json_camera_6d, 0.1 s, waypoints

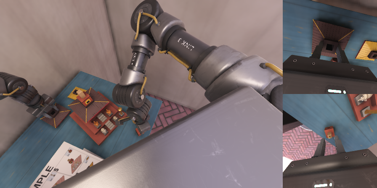R -9 163 622, 0 53 85, -49 -74 46, 30. L -513 108 721, 0 52 85, 43 -77 47, 42. Base. Camera 717, 0 -53 -85
{"right": {"position": [-0.009, 0.163, 0.622], "rotation": [-0.869, 0.420, -0.263, -0.495, -0.738, 0.458], "gripper": 0.030}, "left": {"position": [-0.513, 0.108, 0.721], "rotation": [-0.901, -0.371, 0.227, 0.435, -0.768, 0.471], "gripper": 0.042}, "base": [0.000, 0.000, 0.000]}

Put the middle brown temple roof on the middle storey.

{"right": {"position": [-0.009, 0.163, 0.621], "rotation": [-0.869, 0.419, -0.263, -0.495, -0.739, 0.457], "gripper": 0.030}, "left": {"position": [-0.458, 0.101, 0.606], "rotation": [-0.897, -0.376, 0.233, 0.442, -0.761, 0.474], "gripper": 0.032}, "base": [0.000, 0.000, 0.000]}
